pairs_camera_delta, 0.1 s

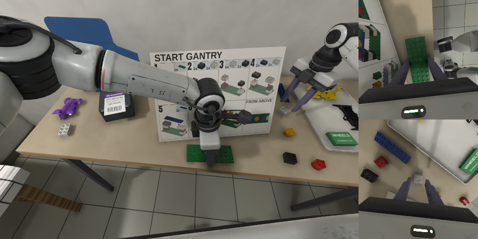R 445 -63 609, 0 63 78, 37 72 -58, 48. L 103 111 520, 17 62 77, -4 78 -62, 62. Base. Head -6 52. Camera 1292, 0 -62 -78

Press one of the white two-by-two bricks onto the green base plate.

R: position x=+0 y=+2 z=+3 rotation rx=+0.0 ry=-0.8 rz=-1.0 | L: position x=+0 y=+0 z=+0 grip=-10 | base forward=+0 left=+0 turn_left=+0.0
